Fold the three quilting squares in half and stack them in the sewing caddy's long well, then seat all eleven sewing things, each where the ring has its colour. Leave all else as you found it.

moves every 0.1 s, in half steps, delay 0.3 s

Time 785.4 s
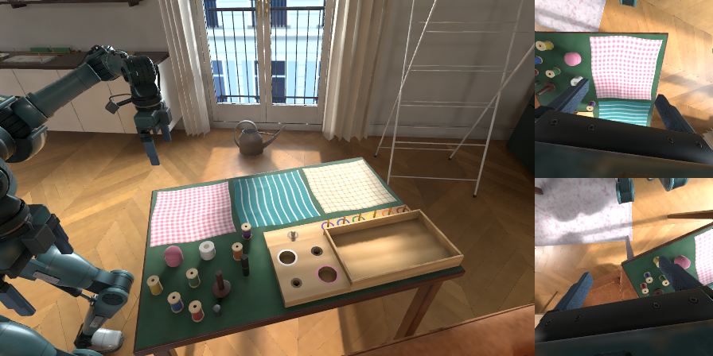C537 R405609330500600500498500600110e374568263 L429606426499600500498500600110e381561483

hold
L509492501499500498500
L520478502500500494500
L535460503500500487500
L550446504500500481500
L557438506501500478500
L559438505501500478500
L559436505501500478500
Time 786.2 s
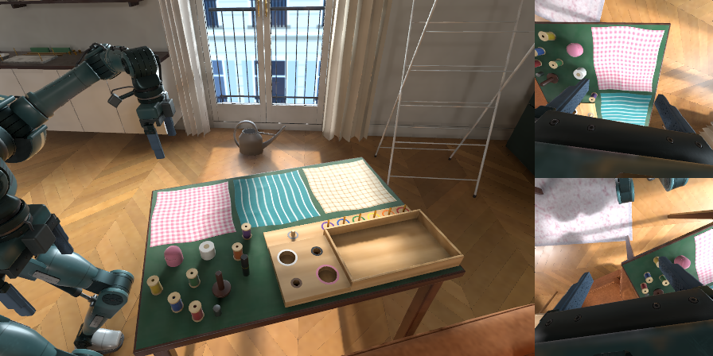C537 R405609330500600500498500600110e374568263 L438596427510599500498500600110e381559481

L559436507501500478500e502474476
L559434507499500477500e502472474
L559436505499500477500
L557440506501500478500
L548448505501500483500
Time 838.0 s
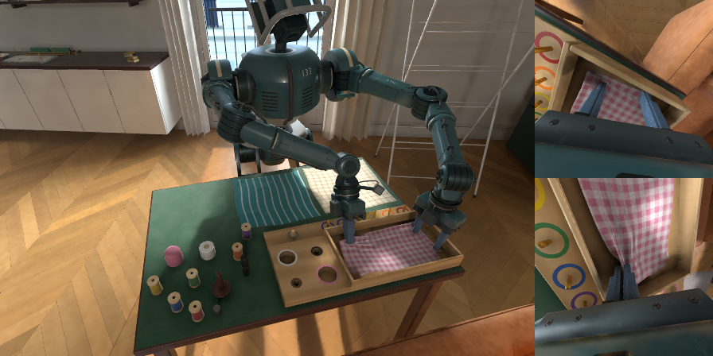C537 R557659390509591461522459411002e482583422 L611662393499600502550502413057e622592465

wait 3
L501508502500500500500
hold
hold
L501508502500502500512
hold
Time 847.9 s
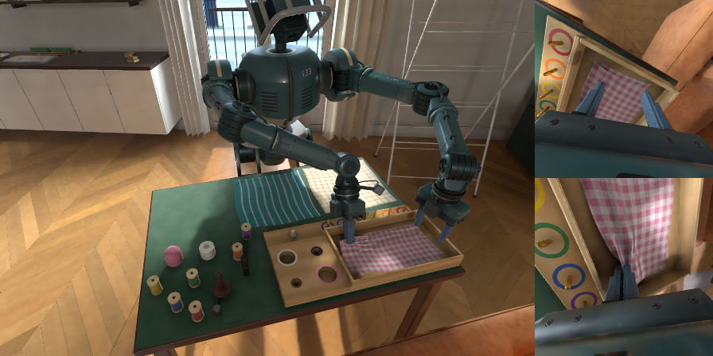C537 R557659390509591460522459411002e482583422 L610652391499600500550500413060e622587464

L499498492496468501500e500498500
L499502490496468501495e497500499
L498500488496466501500
L499498490496468501495
L499500490497468503500
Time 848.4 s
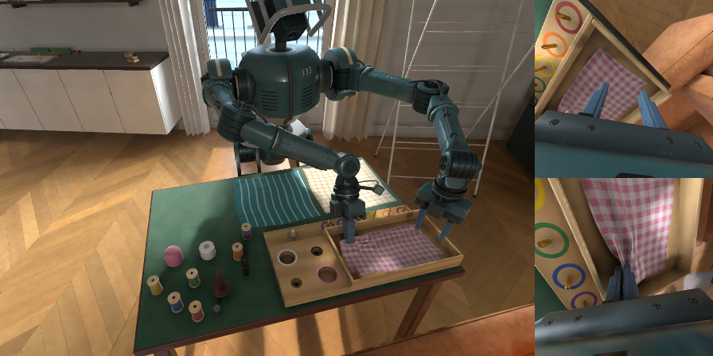C537 R557659390509591460522459411002e483583422 L609651388499600497572499430046e621586464

L497502491497468503495
L496502489496468501500
L499500490496468501495
L499500490496468501500
L499500490496468501500
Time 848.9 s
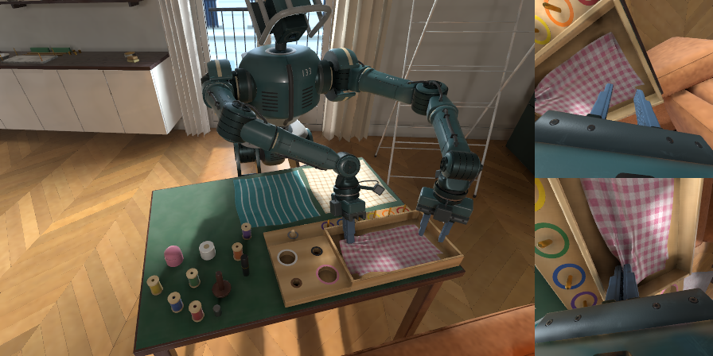C537 R557659390509591461522459411002e482583422 L608651385499600493591498459035e620587463

L499500490496468501500e494492496
L499500490496468501500
L499498490496468501500
L499502490496468501500
L499502490496468501500
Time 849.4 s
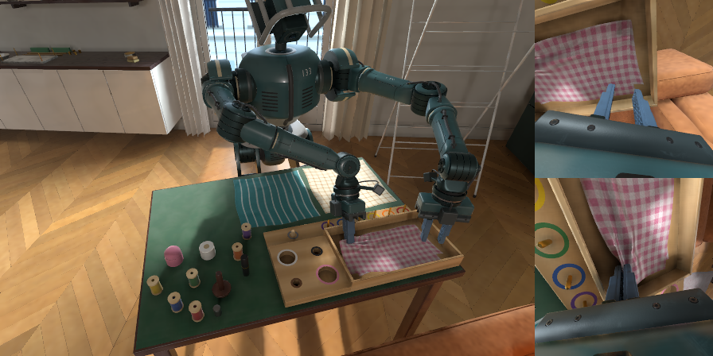C537 R557659390509591461522459411002e482583422 L608651382501599489599498490030e619586462

L499502492496468501500
L499504492496470501500
L499508490499480503500
L501512489
L503516490
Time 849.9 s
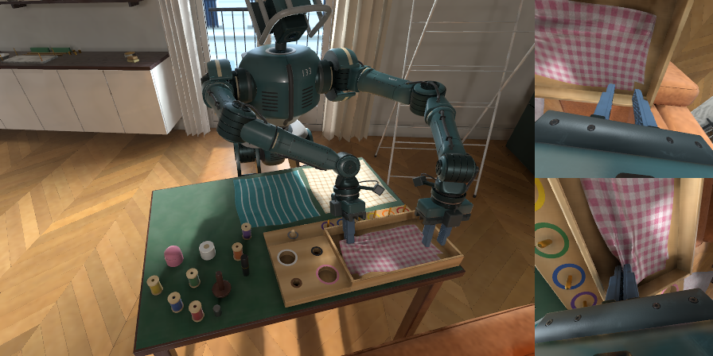C537 R557659390509591461522459411002e482583422 L608652380503599486598499518030e618587461

L501520491
L501518491
L502516493
L501512496
L501508497
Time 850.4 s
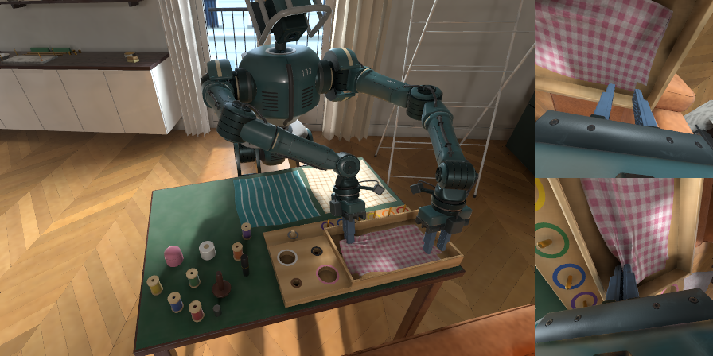C537 R557659390509591461522459411002e482583422 L608656377503599486597500523030e615590458

L501504497
hold
hold
hold
L500502500
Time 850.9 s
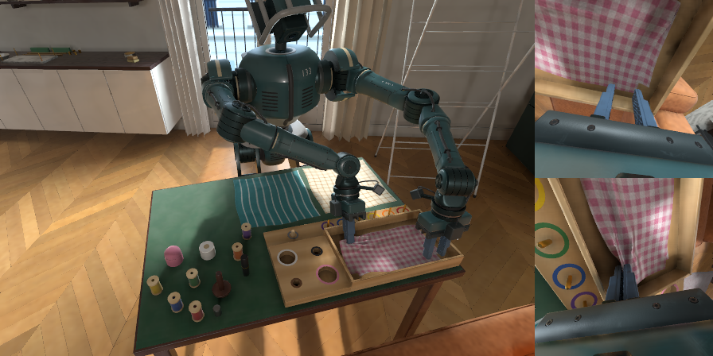C537 R557659390509591461522459411002e482583422 L608658376503599486597500523030e614591458

L499506498
L499512496
L497514497
L497512497
L499512498
L499510498
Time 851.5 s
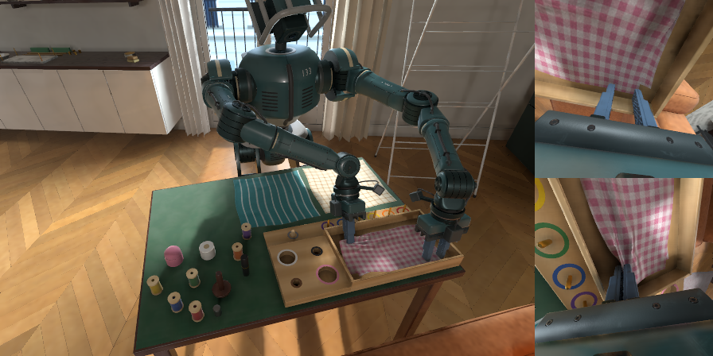C537 R557659390509591461522459411002e482583422 L608660376503599486597500523030e613592457

L500508500
L500508500
L500510500500498500497
L500510500500500500496
hold
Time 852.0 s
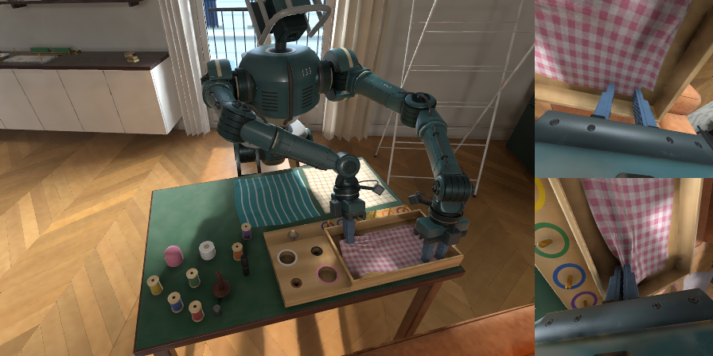C537 R557659390509591460522459411002e482583422 L608662375503599486597500523031e612593457

L501510502500500500503
hold
L500510500501500502500
hold
hold
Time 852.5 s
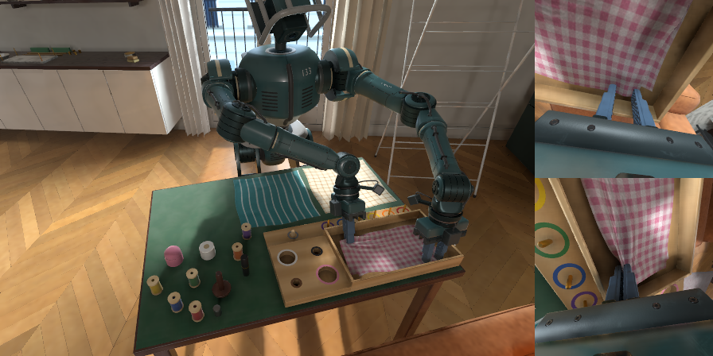C537 R557659390509591460522459411002e482583422 L608662375504599485597499523030e612593457

L501510502500500500495
hold
L500510500501500502495
hold
L498510501500500500495
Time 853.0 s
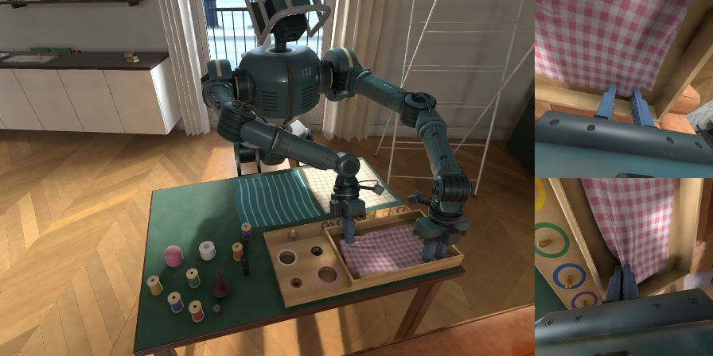C537 R557659390509591460522459411002e482583422 L608662375504599485597500524025e612593457

hold
L499510503501500502495
hold
L498510501501500502497
hold
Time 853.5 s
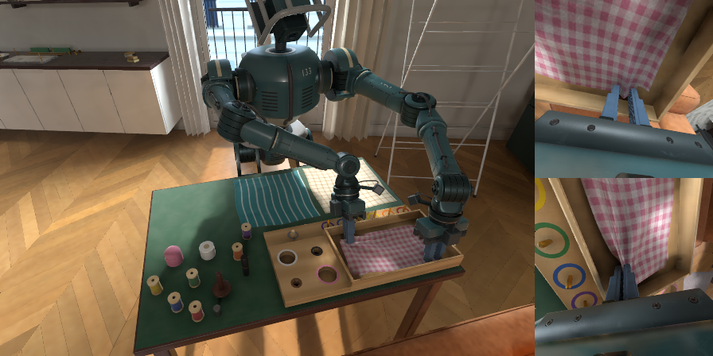C537 R557659390509591460522459411002e482583422 L608662375504599485597500524012e612593457

L498510501500500500497
hold
L501510502501500502497
hold
hold
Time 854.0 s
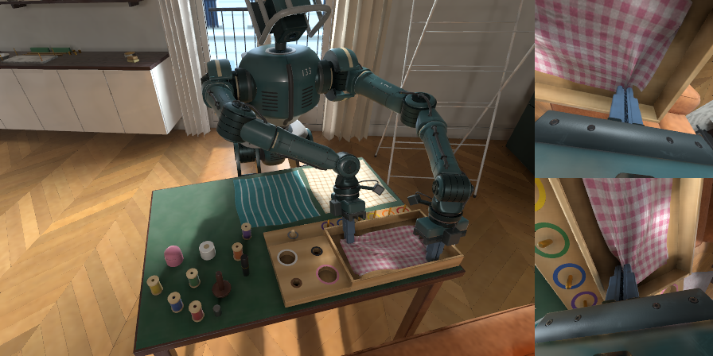C537 R557659390509591460522459411002e482583422 L608662375504599485597500524002e612593457

L500510500502500499505
hold
hold
hold
hold
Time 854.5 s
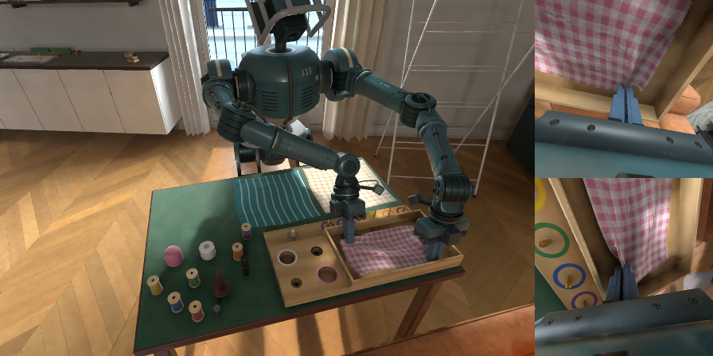C537 R557659390509591460522459411002e482583422 L608662375504599486597500524002e611593456

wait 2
L501506502
L499504503
L499498503
L499494503
L499490503e506488504
L499488503e506486504
L497486505e506486504
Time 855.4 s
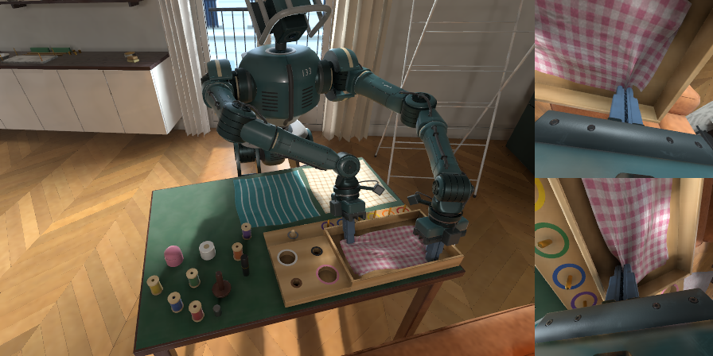C537 R557659390509591461522459411002e482583422 L608662375504599486597500524002e612593457

L496484506e508488506
L496486508
L495488510
L494482508
L492486509
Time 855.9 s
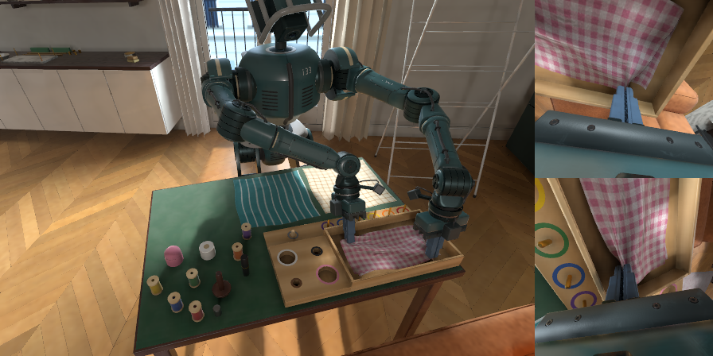C537 R557659391509591461522460411002e482583422 L607658377504599486597500524002e614590458

L494488506
L496488506
L496492506
L497494505
hold
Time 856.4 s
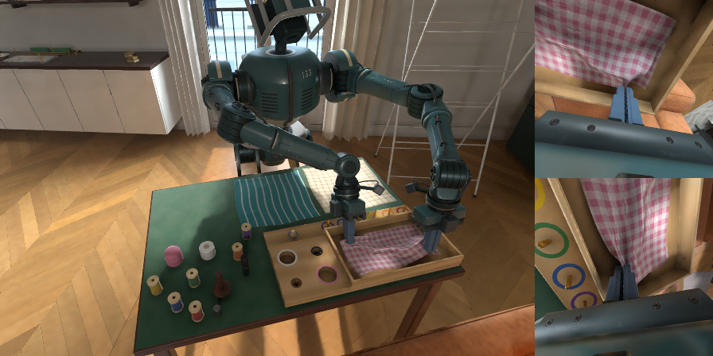C537 R557659390509591461522459411002e482583422 L605654379503599486597500524002e617587460

hold
hold
L500504500
L502506499
L502510499
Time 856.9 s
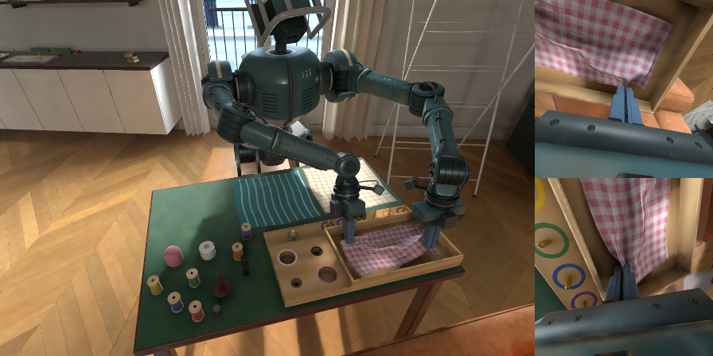C537 R557659390509591461522459411002e482583422 L605653380503599486597500524002e617587460

L502512499
L504514499
L503514497
L503512497
L504512499
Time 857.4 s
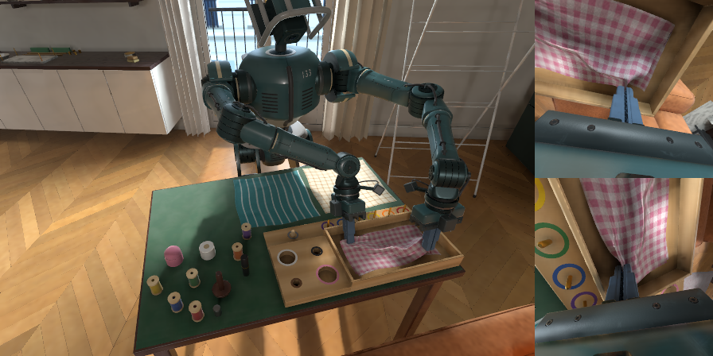C537 R557659390509591461522459411002e482583422 L606656379503599486597500524002e617588460

L502512499
L502510499
L502506499
L502506499
hold
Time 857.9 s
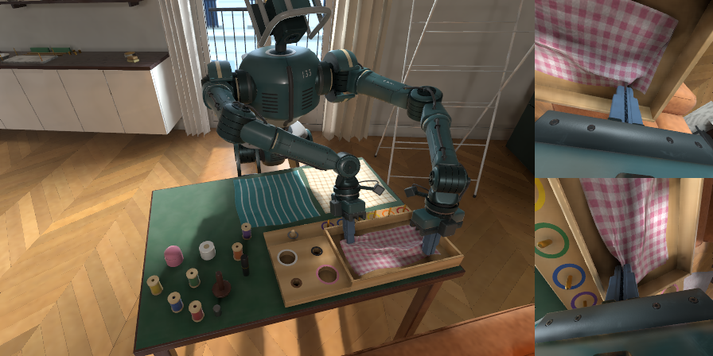C537 R557659390509591461522459411002e482583422 L606659379503599486597500524002e616590460

hold
hold
hold
L500500500500500500532
hold
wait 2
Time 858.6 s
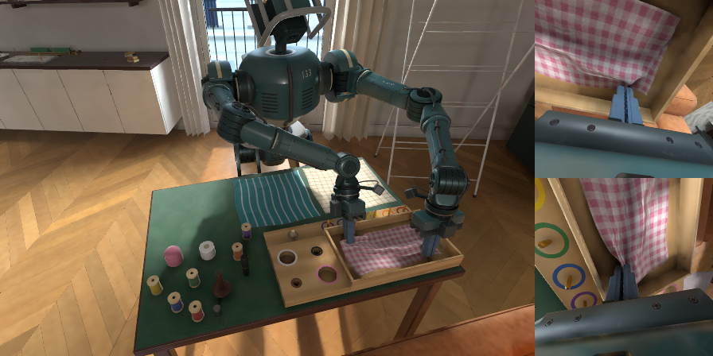C537 R557659390509591461522459411002e482583422 L606660379503599486597500524002e616591460

hold
hold
hold
hold
hold
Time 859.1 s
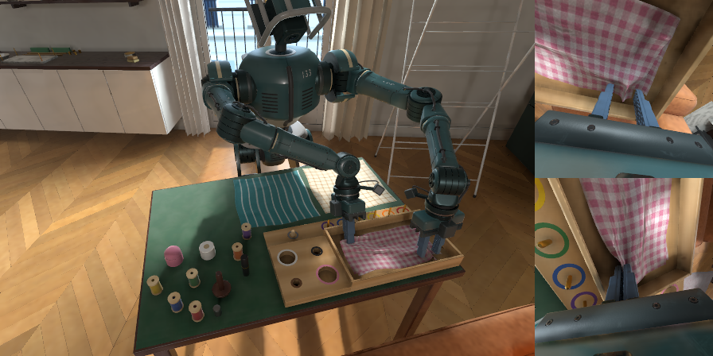C537 R557659390509591461522459411002e482583422 L606660379503599486597500524034e616591460

hold
L500498500
L501494502
L503490501
L503486501
L503484501
L503484503
L503482503
L503478503
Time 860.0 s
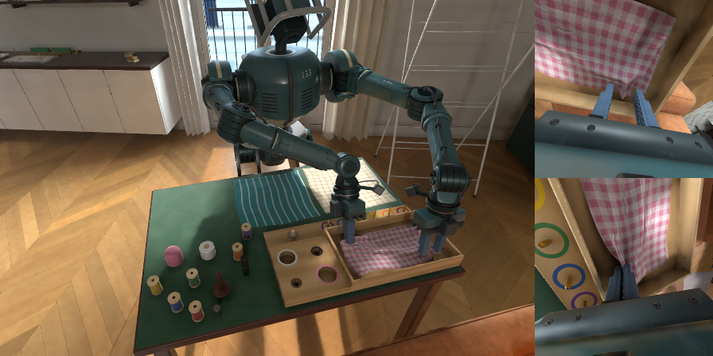C537 R557659390509591461522459411002e482583422 L607657379503599486597500524034e617589460

L501476502
L501474502
L501472502
L501474502
L498480501
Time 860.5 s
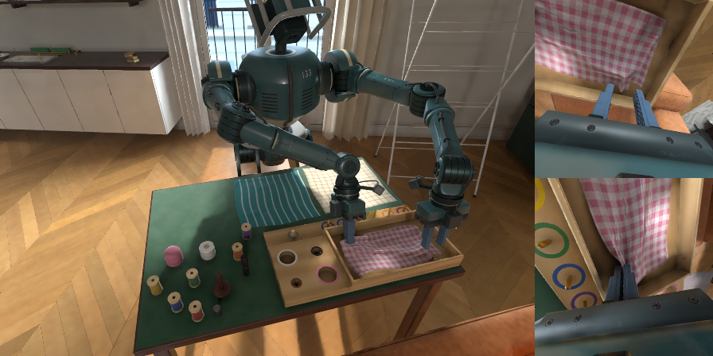C537 R557659390509591461522459411002e482583422 L607651380503599486597500524034e619586461

L498486501
L500492500
hold
hold
hold
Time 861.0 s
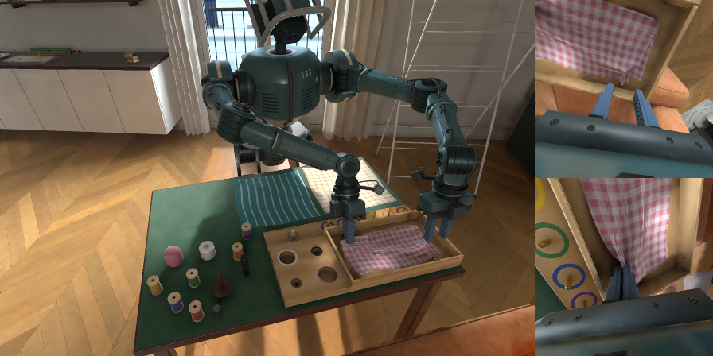C537 R557659390509591461522459411002e482583422 L607646380503599486597500524034e619584462

L499506498500500500495
L501512496e494500494
L501518491
L501520489498500501495
L499524490
L501524489500500500495
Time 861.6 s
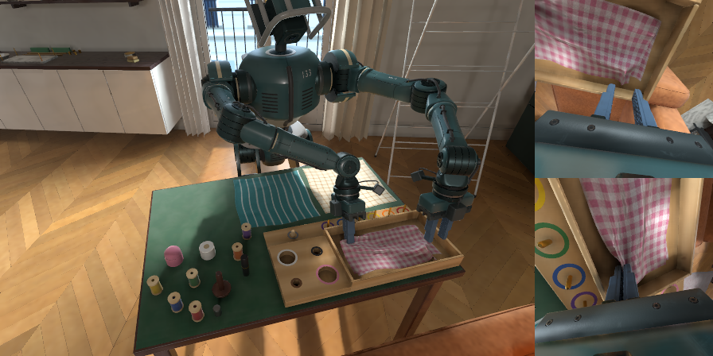C537 R557659390509591461522459411002e482583422 L608648379503599486597500524029e618585461

L500524487
L499524490
L499522492
L501518491
L501516496
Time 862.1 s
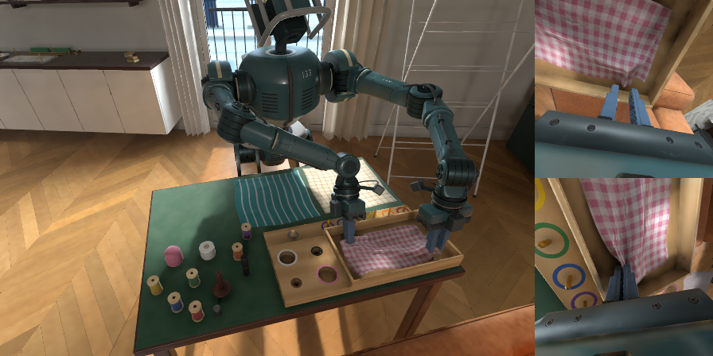C537 R557659390509591461522459411002e482583422 L608654376503599486597500524019e614589458

L499514498
L500512500
L500514500
L500514500
L500512500
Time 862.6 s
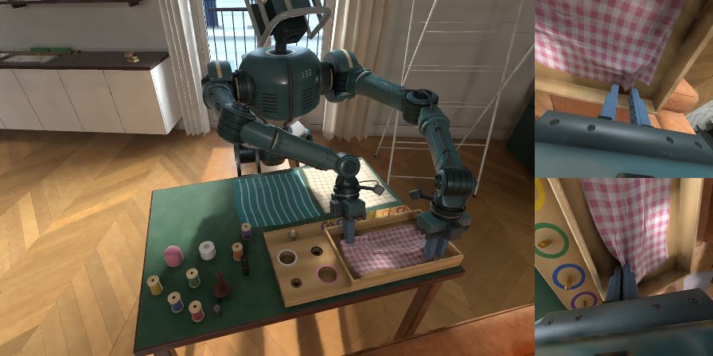C537 R557659390509591461522459411002e482583422 L607658375503599485597500524019e613592457

L500510500
L500510500
L500508500
L500506500
L500508500
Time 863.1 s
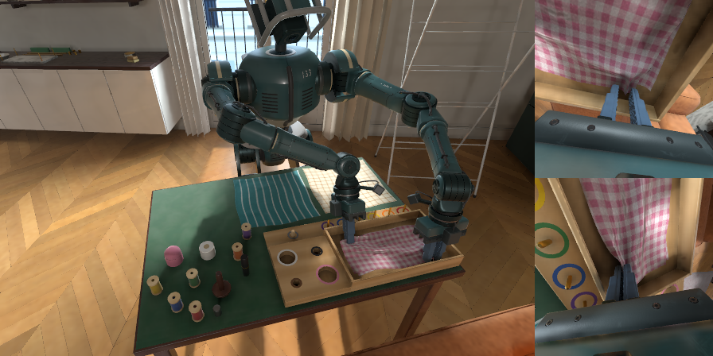C537 R557659390509591461522459411002e482583422 L607662375503599485597500524019e612593457

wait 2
L504508501500500500522
L507508502
L510508503
L510508503
L510508503
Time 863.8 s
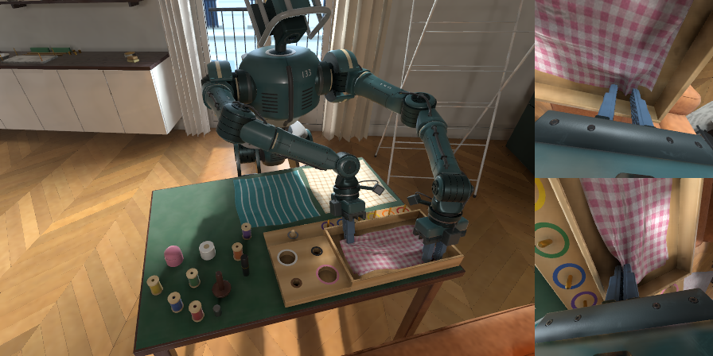C537 R557659390509591460522459411002e482583422 L608662375504599485597500524032e612593457

L510508505
L508508504
hold
hold
hold
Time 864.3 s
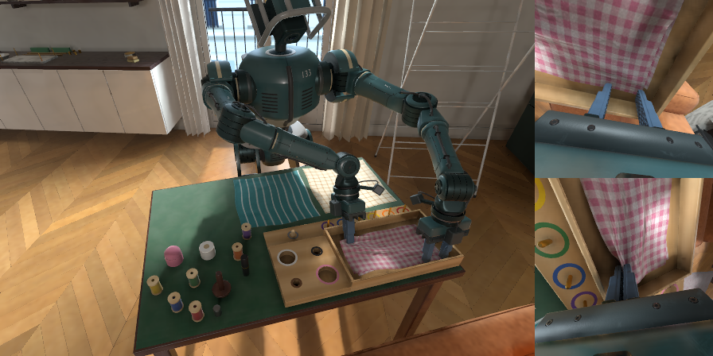C537 R557659390509591460522459411002e482583422 L610662376504599485597500524041e613593457

L503504501
L503500501
L501494502
L499488503
L501482502
L501482502
L497480505e508482504
L494476508e510478505
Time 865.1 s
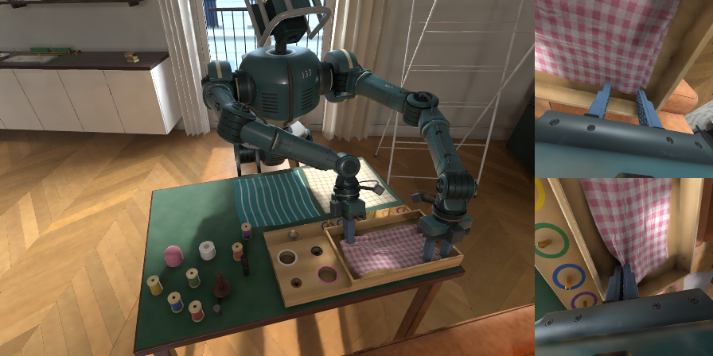C537 R557659390509591461522459411002e482583422 L610660376504599485597500524041e614592458

L493470511
L494472513
L494472513
L494472513
L495474510
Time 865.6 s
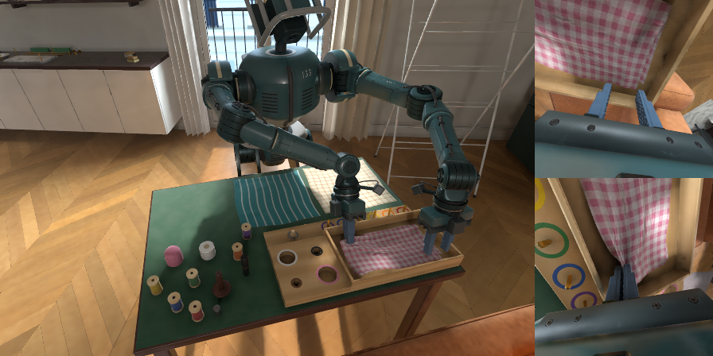C537 R557659390509591461522459411002e482583422 L609653378504599485597500524041e617587460

L495478510
L496484508
L497488505
hold
hold
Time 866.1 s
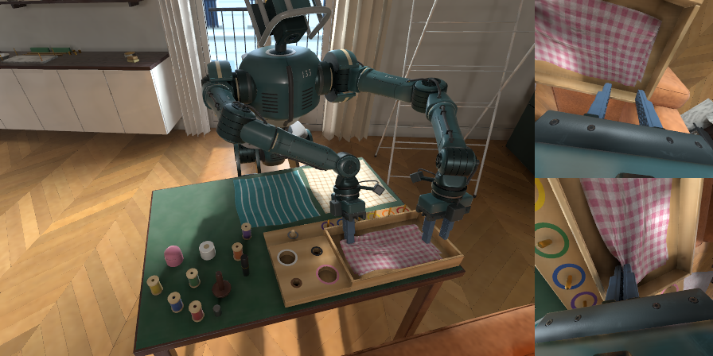C537 R557659390509591461522459411002e482583422 L607646381503599485597500524041e620584463

hold
R500500500500500500514 L499498503502508499503
L497496505502516499500
L495492510502524499500
L494492513501530497500
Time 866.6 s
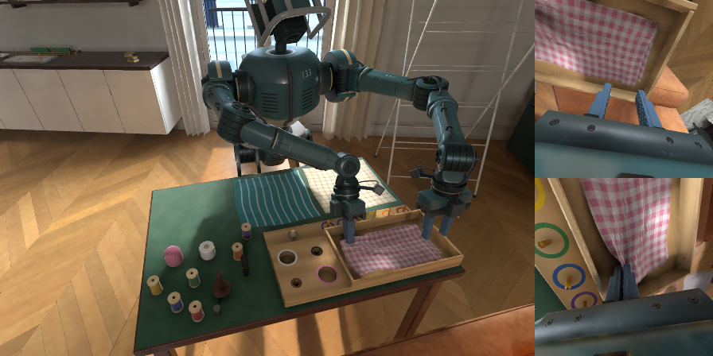C537 R557659390509591461522459411003e482583422 L607646382503599485597500523041e620583463

R500498500 L494490513503532497500
R499494503 L496490512504532499500e504488507
R499490504 L494490515504532499500
R499490504 L494490515503532497500
R497488505 L494490513503532497500
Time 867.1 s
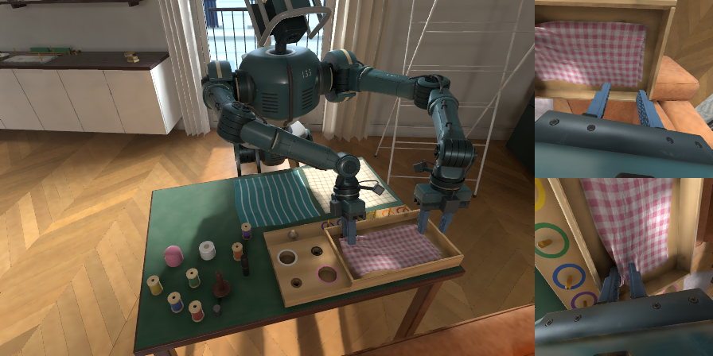C537 R557658390509591461522459411016e482583422 L606643384501599487600498497044e622582465

R498488507 L496492512502532499500
R499486509 L496490514502532499500
R499486511 L494490515504530499500
R498486511 L494490513504532499500
R498484511 L494492513503532497500
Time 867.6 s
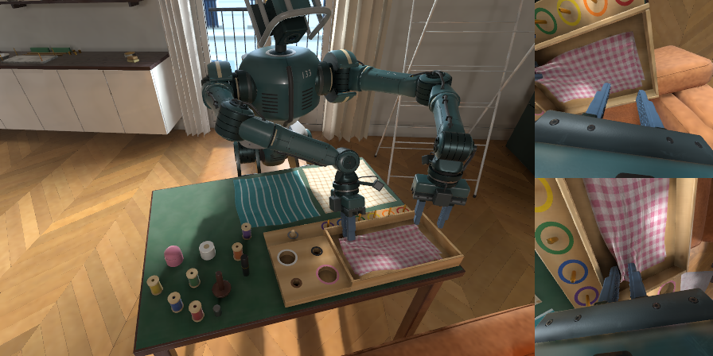C537 R557655392509591460522459411016e481581422 L604640389499599490593497464044e624581467

R497484510 L494490515503532497500
R496484508 L494490515504532499500
R497478503504500501500 L496490512502532499500e504490505
R496470499509500501500 L496490512501532497500
R495468497511500502500 L494490515503532497500
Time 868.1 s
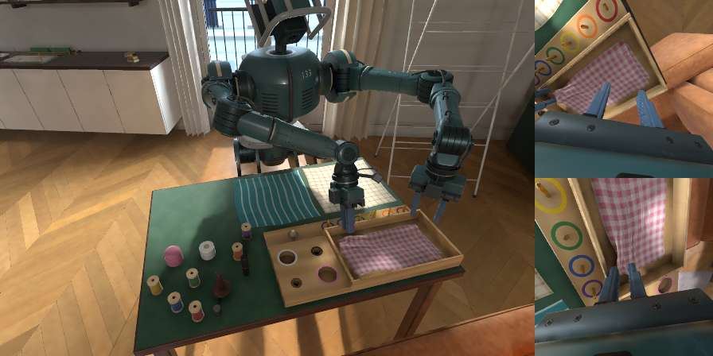C537 R556651395509591460522459411016e480578422 L603638392499600493580497440044e625580468

R495468497511500502500 L494492515504532499500
R497468497511500502500 L496490512504532499500
R495468497511500502500 L496490514503532497500
R497468497510500503500 L494490513503532497500
R497468497510500503500 L496490514504530499500
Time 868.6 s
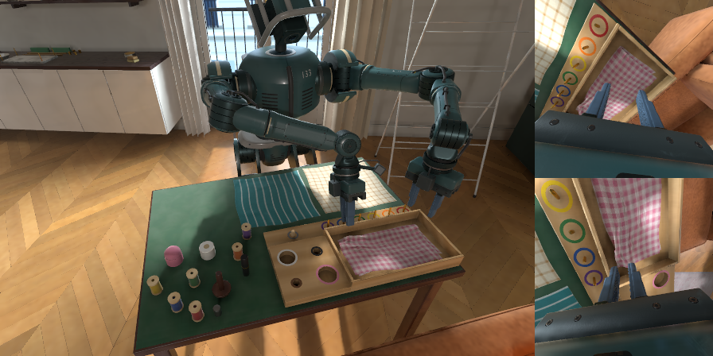C537 R555643395508595469522468408016e478575422 L601635396498600496557498418044e626579469

R497472497510500503500 L496492512502528499500
R495476497510500503500 L497492510502524499500
R497482499507500502500 L496494508502518499500e501492504
R497488499504500501500 L497496505502514499500
R500494500 L499498503
